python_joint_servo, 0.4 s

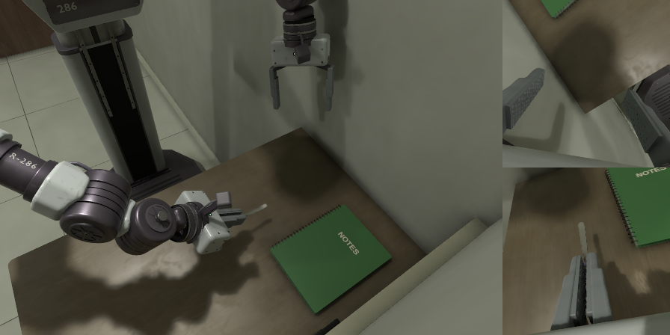R joints 82 16 -119 68 -10 29 -110, 589 77 55, -1 79 -61, 100 0 -1, 5. L joints 124 -14 130 130 55 -12 -69, 471 300 173, 36 -4 -93, -73 -64 -26, 104. Torso joints 727. Camera 855 -108 647, -49 36 -79, 54 84 5
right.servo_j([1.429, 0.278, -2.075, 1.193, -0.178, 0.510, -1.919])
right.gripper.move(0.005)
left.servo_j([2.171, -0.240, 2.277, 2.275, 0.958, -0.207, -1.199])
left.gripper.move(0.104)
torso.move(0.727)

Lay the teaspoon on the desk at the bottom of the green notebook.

right.servo_j([1.373, 0.071, -2.042, 1.052, -0.195, 0.439, -1.868])
right.gripper.move(0.000)
left.servo_j([2.172, -0.239, 2.277, 2.276, 0.958, -0.207, -1.200])
